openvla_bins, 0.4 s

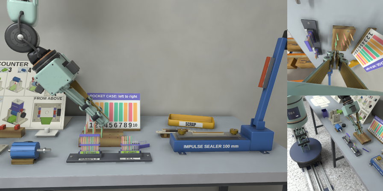R -142 78 813, 61 72 32, -7 -35 93, 4. Camera 332, 3 -98 -19

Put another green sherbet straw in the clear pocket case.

127 132 130 129 128 128 10
